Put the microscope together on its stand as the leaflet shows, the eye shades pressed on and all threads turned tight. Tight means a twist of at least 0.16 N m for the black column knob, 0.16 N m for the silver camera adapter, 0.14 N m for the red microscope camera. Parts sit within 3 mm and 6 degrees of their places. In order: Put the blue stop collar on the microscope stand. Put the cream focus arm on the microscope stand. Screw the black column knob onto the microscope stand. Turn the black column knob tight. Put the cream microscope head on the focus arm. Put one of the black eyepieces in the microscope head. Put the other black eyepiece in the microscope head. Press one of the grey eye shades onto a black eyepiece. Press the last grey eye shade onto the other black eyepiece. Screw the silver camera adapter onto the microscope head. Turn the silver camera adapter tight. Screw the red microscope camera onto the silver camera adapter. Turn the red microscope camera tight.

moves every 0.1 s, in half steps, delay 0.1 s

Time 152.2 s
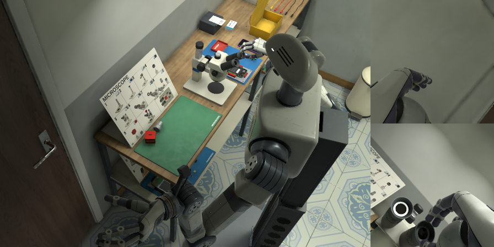C552 R584785581437570535428431509026t515526624i523567625m506567625r490540566l479539559e659776489 L463688329402483500494535594096t515512623i521394624m504394625r487393622l472396602e522788357

R492510505t500499500i500502500m500502500r500500501l500500501
R489514507m500503501
R486518508
R483518509t500498501i500502501m500503502
R483518509
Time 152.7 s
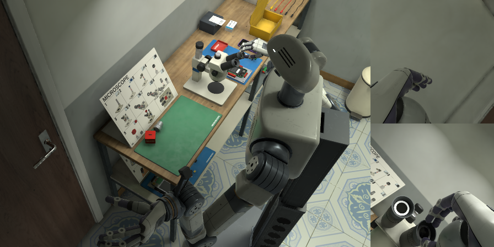C552 R583786581437569536429430509024t515527624i523567625m506566624r490540566l478539560e658777490 L463688328402482500494534594096t515512623i521394624m504394625r487393622l472396602e522788357

R485518510498500499500t500504500i500499500m500500501r500500499l500500499
R488516509t501510498i500497500m500497500r500500497l501500497
R492508505
R499502502t501507498m500498500r500500497
R504496498t501504499i500499499r500500497l501500498
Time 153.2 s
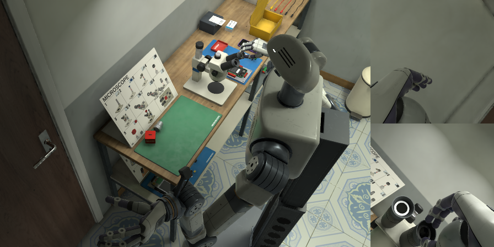C552 R583786581437569536429430509022t515528624i523567625m506564624r490540564l479539557e658778490 L463688328402482500494534594096t515512623i521394624m504394625r487393622l472396602e522788357

R505492496t500502500i500499500m500502501r500500497l500500498e511488497
Rt500501500i500499500l500500498
Rt500499500m500502501r500501499l500501499
Rt500496501i500501500m500503501r500499503l500500502
hold
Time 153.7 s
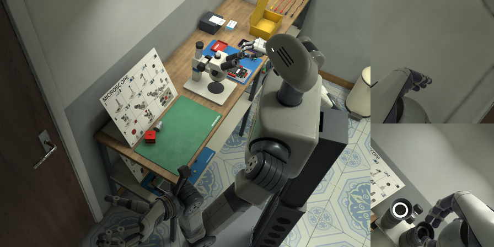C552 R584785581437569535429431509022t515530624i524566625m506566625r490540561l479540555e659776489 L463688328402483500494535594096t515512623i521394624m504394625r487393622l472396602e522788357

hold
Rt500494500i500506500m500505500r500500502l500500502
Rt500487500i500513500m500512500
Rl500500502
R504498498m500508500r500501501
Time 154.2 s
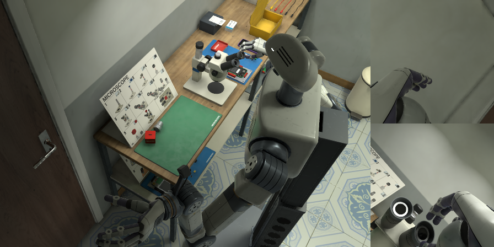C552 R584785581437569535429431509042t515518625i524576625m506575626r491539565l479539558e659776489 L463688329402483500494535594096t515512623i521394624m504394625r487393622l472396602e522788357

R515482486
R523466469
R500476442
R462498422
R433522414e488508435
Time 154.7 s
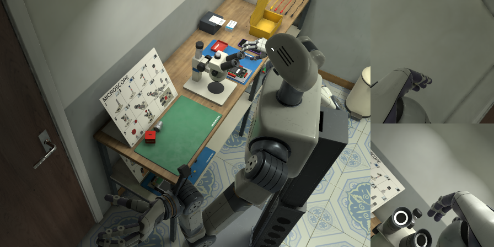C552 R586781573437570535428431509052t515513625i524580625m506580626r491540566l479539559e661774483 L463688329402483500494535594096t515512623i521394624m504394625r487393622l472396602e522788357

R421530418
R418536423e481508449
R417538425498498499500e497496466
R417538428490498497500e514482492
R417540428481498493500e524478519
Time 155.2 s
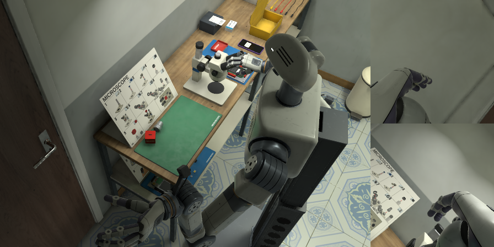C552 R568788556438570535428431509052t515513625i524580625m506580626r491540566l479539559e658775470 L462688329402483500494535594096t515512623i521394624m504394625r487393622l472396602e522788357

R416538429473496491500e522484541
R415540431469496489500e503506546
R413540435468494488500e477532542
R409540437463496488500e456552539
R408542443463496485500e445558546
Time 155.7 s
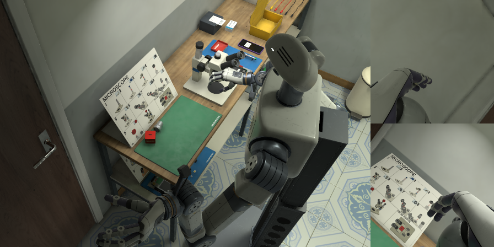C552 R546799536443581515422441522052t515513625i524580625m506580626r491540566l479539559e660775477 L463688329402483500494535594096t515512623i521394624m504394625r487393622l472396602e522788357

R408542448461496484500e439558557
R409544458463496485500e435552571
R409546465462496487500e424550569
R406550474462496487500
R401550483460496485500
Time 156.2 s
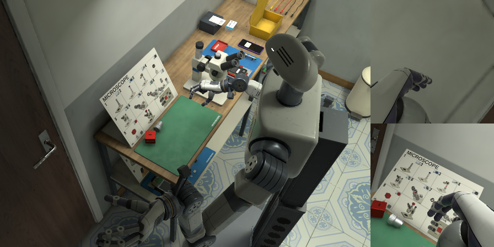C552 R524810524454588486415461535052t515513625i524580625m506580626r491540566l479539559e644789491 L463688329402483500494535594096t515512623i521394624m504394625r487393622l472396602e522788357

R398552495463494485500
R397554509463494485500
R397558521464496486500
R400560527466496487500
R403564526468496488500e383508540
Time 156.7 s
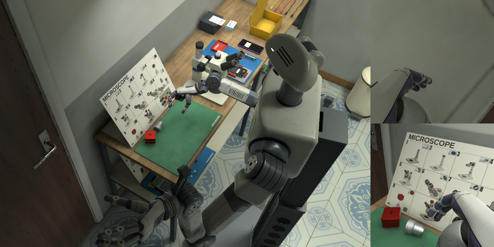C552 R502822522465584459410482540052t515513625i524580625m506580626r491540566l479539559e617799504 L462688329402483500494535594096t515512623i521394624m504394625r487393622l472396602e522788357

R412568520471498490500
R427570506477498491500
R447568494485500494500
R472546493492500498500
hold
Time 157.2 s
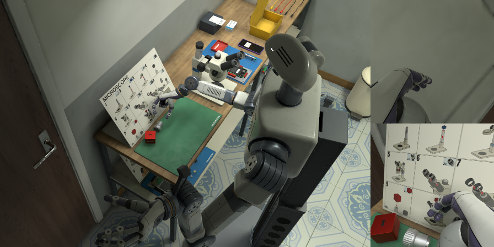C552 R482840525474575440408500540052t515513625i524580625m506580626r491540566l479539559e592799511 L462688329402483500494535594096t515512623i521394624m504394625r487393622l472396602e522788357

hold
hold
hold
R498520492
R498538485500498500500
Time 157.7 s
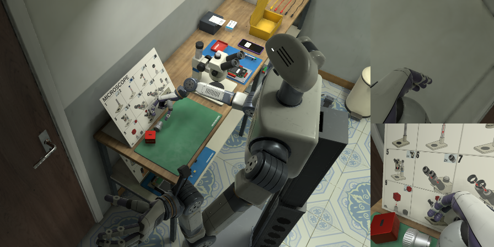C552 R481841524473575439408499540052t515513625i524580625m506580626r491540566l479539559e591799510 L463688329402483500494535594096t515512623i521394624m504394625r487393622l472396602e522788357

R497548477
R496544479500496500500
R497538482
R495528488
R499516495
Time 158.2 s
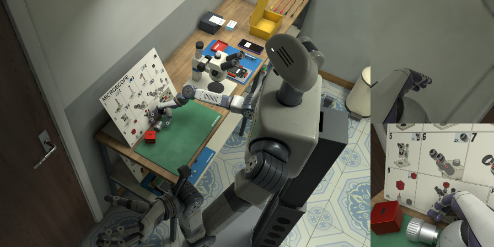C552 R481851520475575439407499538052t515513625i524580625m506580626r491540566l479539559e589800508 L463688329402483500494535594096t515512623i521394624m504394625r487393622l472396602e522788357

hold
R500504500
R498502499
hold
Rt500506500i500495500m500495500
hold
Ri500495500m500495500
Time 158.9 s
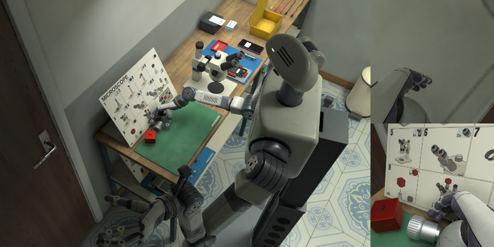C552 R481852519474575439408499538051t515514625i524580625m506579626r491540566l479539559e588800507 L463688329402483500494535594096t515512623i521394624m504394625r487393622l472396602e522788357

Rt500505500i500495500m500494500
Rt500504500i500495500m500495500
Rt500504500i500495500m500498500
Rt500505500i500495500m500500499
Rt500505500i500495500
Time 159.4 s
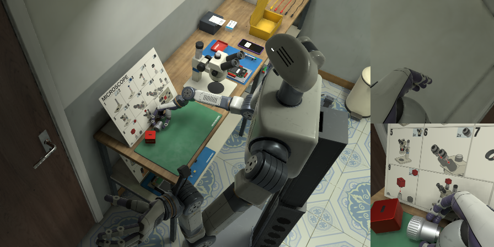C552 R480852519474575439407499538036t515522625i524571625m507573626r491540566l479539559e588800507 L463688329402483500494535594096t515512623i521394624m504394625r487393622l472396602e522788357

Rt500505499i500495500
Rt500502500i500499500m500499500
Rt501512497i499494499m500494499r499500499l500500499
Rt502523493i498489497m499488497r500500497l500500497
Rt503531489i498484495m499486495l501500497
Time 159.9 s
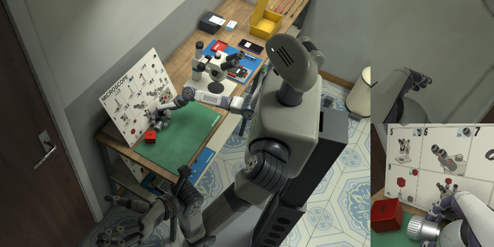C552 R480852519475575439407500538030t515525625i524568626m506572625r490540566l478539559e588800507 L463688329402483500494535594096t515512623i521394624m504394625r487393622l472396602e522788357

Rt504528489i498483494r500500497
Rt504529489i498481494m500488496r500500497l501501498
Rl500501498
Rr500500497l500500498
Rr500500497l500500498
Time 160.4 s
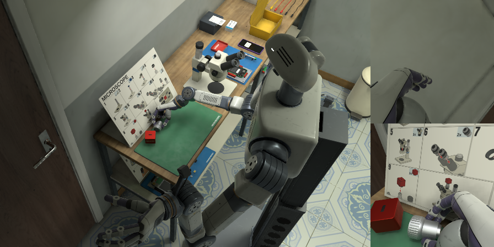C552 R481852519475575439407500538025t514528624i524568625m506568624r490540561l479540555e588800507 L463688329402483500494535594096t515512623i521394624m504394625r487393622l472396602e522788357

hold
R500496500501500498500t505529489r500501498l500501498
R500476500
R502450501505502496500
R508420507512504491500r499501499l500501499
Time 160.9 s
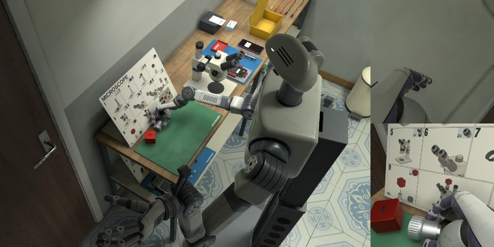C552 R481851519475575439407500538025t514528624i524568625m506568624r491541558l479541552e588800507 L462688329402483500494535594096t515512623i521394624m504394625r487393622l472396602e522788357

R515404514518508485500e524498507
R526396522526510480500e519498511
R534394529528512477500r500501499
R542404539530512476500
R548418545530512473500
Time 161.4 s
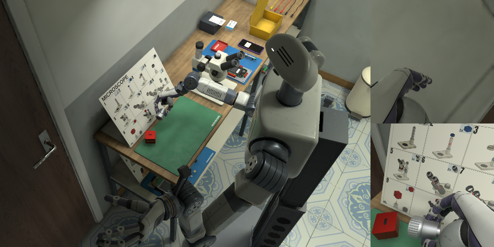C552 R484832523480585452410504543025t514528624i524568625m506568624r490541557l478542551e593799510 L463688329402483500494535594096t515512623i521394624m504394625r487393622l472396602e522788357

R551434547530512473500
R553440548531512474500
R552446549531512474500
R552448549531512474500
R552452549530512473500
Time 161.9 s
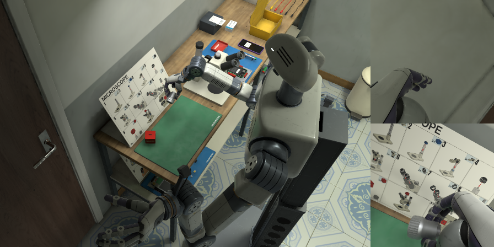C552 R498813536497598479418509556025t515528624i524568625m506568624r490542556l478542551e595796519 L463688329402483500494535594096t515512623i521394624m504394625r487393622l472396602e522788357

R552456549531512472500
R552460549531514472500
R552460549531512474500t506529489i497481494r500501499
R552460549531512474500
R554462550531512474500
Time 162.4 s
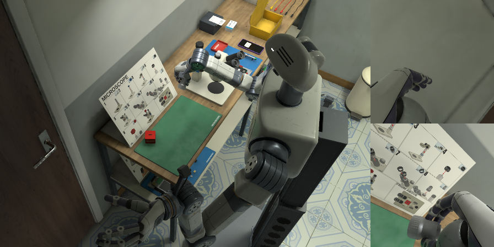C552 R511802549516599504427509567025t515528624i524568625m506568624r490542556l478542551e595791529 L462688329402483500494535594096t515512623i521394624m504394625r487393622l472396602e522788357

R554464550530512473500
R554464550530512473500
R551462551529512475500
R549464550529512478500e498500499
R553464552529512475500e493526465
